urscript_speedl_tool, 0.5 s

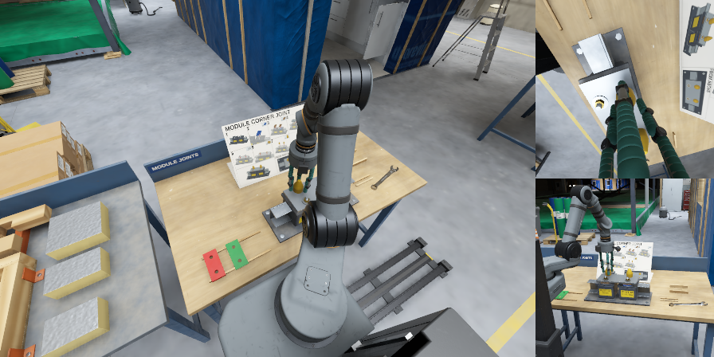R 120 667 543, 0 100 0, -79 0 61, 48. Base. Camera 1637, 0 76 66, 100 0 0

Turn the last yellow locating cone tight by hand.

speedl(in_tool([-0.001, 0.000, 0.000, 0.00, 0.01, 1.84]), a=5)
rq_move(198)
set_base([0.000, 0.000, 0.000])
